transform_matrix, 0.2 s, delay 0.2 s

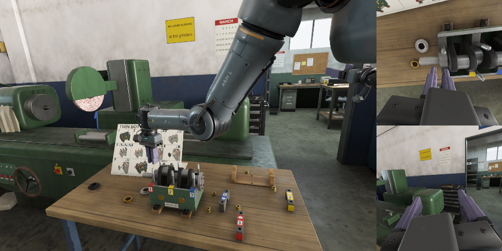R 535 -207 1333, 97 16 19, 14 -98 10, 80. L 434 611 993, -1 0 -100, -53 -85 0, 15. Base. Camera -355 419 1370, 96 3 -28, 2 -100 -5
right matrix: -0.205 0.144 0.968 0.535 0.067 -0.985 0.161 -0.207 0.976 0.098 0.192 1.333; gripper: 0.080
left matrix: 0.846 -0.533 -0.007 0.434 -0.533 -0.846 0.003 0.611 -0.007 0.001 -1.000 0.993; gripper: 0.015
base: 0.000 0.000 0.000

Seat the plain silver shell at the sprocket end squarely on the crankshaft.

right matrix: -0.205 0.144 0.968 0.535 0.066 -0.985 0.161 -0.207 0.976 0.097 0.192 1.333
left matrix: 0.391 -0.921 -0.003 0.437 -0.921 -0.391 0.008 0.616 -0.009 0.000 -1.000 0.992; gripper: 0.064
